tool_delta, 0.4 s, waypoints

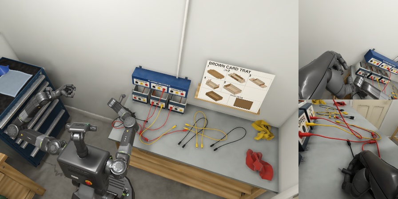R -154 1606 1018, 38 86 33, 65 0 -76, 4, tips 18 32 106, 18 58 108, 6 43 74, -10 41 66, -21 39 60. L -536 1231 969, 91 42 0, 1 0 -100, 10, tips 18 -29 106, 18 -65 108, 6 -43 74, -10 -40 66, -21 -39 60. Base. Camera 1602, -1 81 59, 100 1 0

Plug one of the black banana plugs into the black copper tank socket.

R503500495501500499496t501513494i502489494m500500495r500500495l502500495 L499499500500500500501t500500500i500500500m500500500r500499501l500500500 B500500500
